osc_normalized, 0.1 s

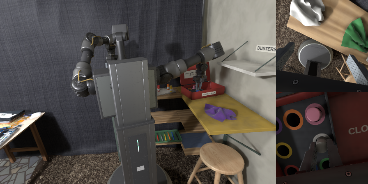R 277 -702 66, 13 0 -99, -3 -100 0, 21. L 554 24 294, 0 0 -100, 0 -100 0, 110. Base. Camera -803 112 548, 91 -20 -36, -25 -97 -8

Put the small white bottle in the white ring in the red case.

[0.001, -0.001, -0.003, 0.000, 0.000, 0.000, 0.33, 0.000, 0.000, 0.000, 0.000, 0.000, 0.000, -1.00, 0.000, 0.000, 0.000]
